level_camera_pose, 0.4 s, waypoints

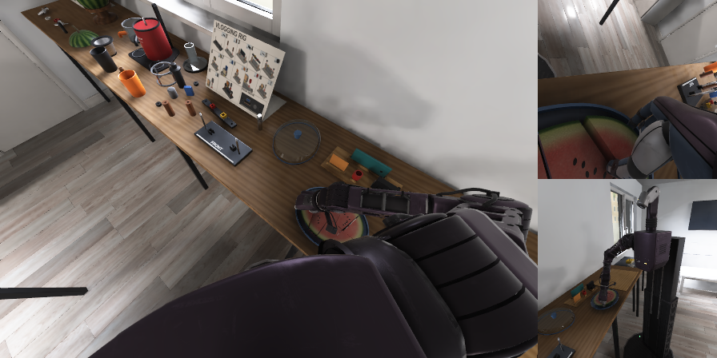R 134 650 236, 27 95 14, -93 23 29, 27, tips 12 11 105, 13 64 105, 5 38 53, -8 36 47, -18 35 43. Base. Head -19 61. Camera 692, 0 88 48, 100 0 0
R534662309527595514407523529027t500500500i500500500m500500500r500500500l500500500 B500500500 E500500

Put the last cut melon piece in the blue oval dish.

R534662309536593510409532528029t500498500i500502500r500499501 B500499500 E500499
